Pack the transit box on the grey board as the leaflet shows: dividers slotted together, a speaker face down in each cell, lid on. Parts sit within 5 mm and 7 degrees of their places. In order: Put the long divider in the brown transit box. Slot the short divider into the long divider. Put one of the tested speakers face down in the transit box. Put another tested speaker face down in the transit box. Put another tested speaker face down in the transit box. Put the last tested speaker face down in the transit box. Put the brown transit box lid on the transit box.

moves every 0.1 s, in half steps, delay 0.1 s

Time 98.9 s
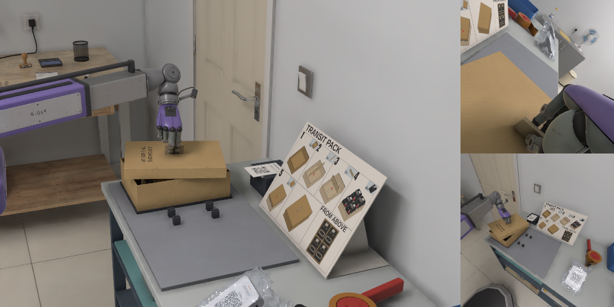C523 R464698716496600499519499402000t515539621i523555621m503554622r493528565l484531557e438648726

R499494496500496500500
R499494498502490499500
R499494498501484497500t504526486i498487495
R497494497501480497500
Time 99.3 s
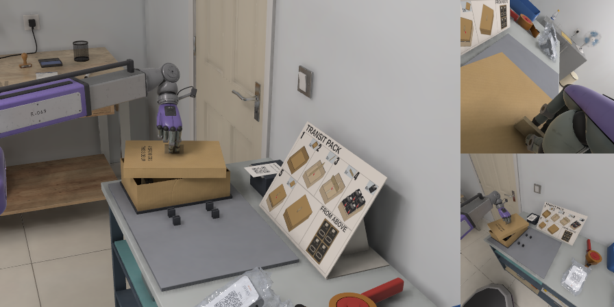C523 R464698716496600499522500402000t515540621i523556621m503554622r493528565l484531557e437648726

R497496497501478497500
R497498499501478497500
R499500498501480497500t503526487m502488493
R499500496499486498500
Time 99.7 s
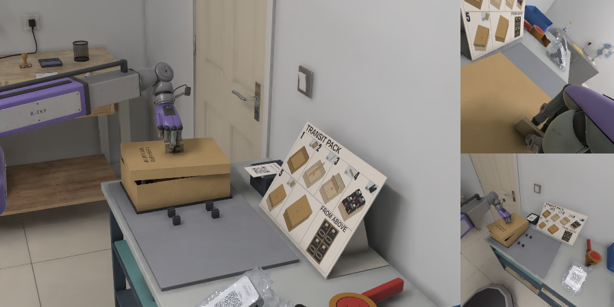C523 R463697716498600499536500407000t515540621i524555621m503554622r493528565l484531557e432648724

R499502496500492500500
hold
hold
hold
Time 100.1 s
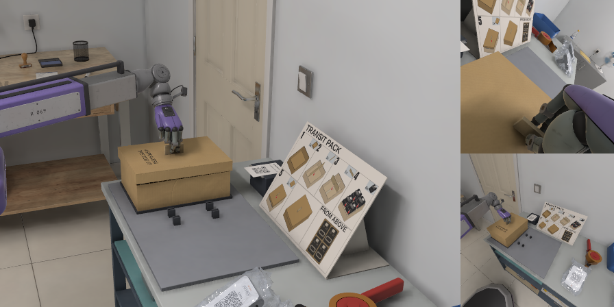C523 R463698716498600499543500410000t515540621i524555621m505555622r493528565l484531557e430648723

R499498498501502497500
R499502498
R497506499501502497500
R499508496
R499508496
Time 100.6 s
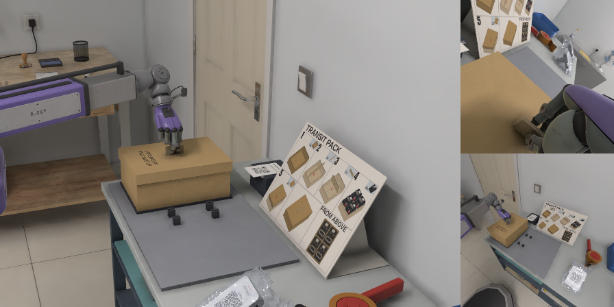C523 R463699716500600499542500409000t515540621i524555621m505555622r493528565l484531557e430649723

R499508498
R499508498
R499508498t502525487i497486495
R499508496
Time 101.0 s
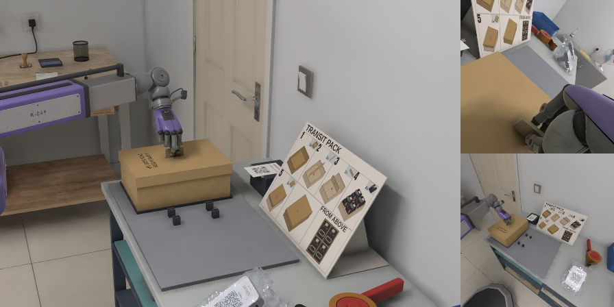C523 R463701716500600500542500409000t515540621i524555621m505555622r493528565l484531557e430651723

R499510496
R499510498
R499508498
R499508498
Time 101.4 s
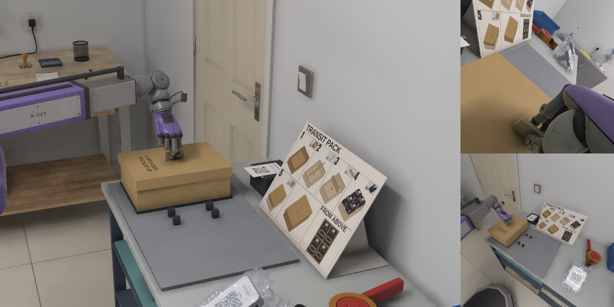C523 R463703716500600500541500409000t515539621i525555621m505554622r493528565l484531557e430653723

R499508498
R499508498
R499508498
R499508496
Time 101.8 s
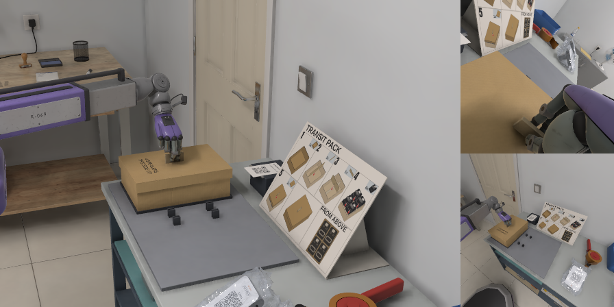C523 R463706716500600500541500409000t515539621i525555621m505554622r493528565l484531557e430655723

R499508496
hold
R499502498t502526486m500489494
R499498498
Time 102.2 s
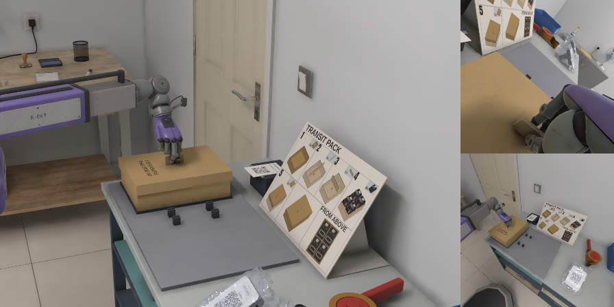C523 R463707716500600500541500409000t515539621i525555621m504554622r493528565l484531557e430656723

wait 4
Ri495486494
Rt501515494i497492498m501493497l500500501
Rt500501500i501499500m500499500r500500499l500499500
Rt501499500i502500500m499500500r500500501l501500500
Ri501500500m499500499r500500501l501500500
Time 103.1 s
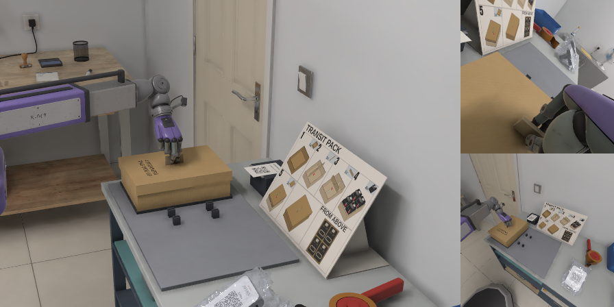C523 R463707716500600500541500409003t515538622i524556621m505556622r493528565l483531557e430656723

Rt500500499i500501500m500501499r499500500
Rt500499499r500500499
Rt500496500i500504501m500505500
Rt500491501i500510502m501509501r500501504l499500505
Rt500490501i499512501m501512501r499501506l500499507
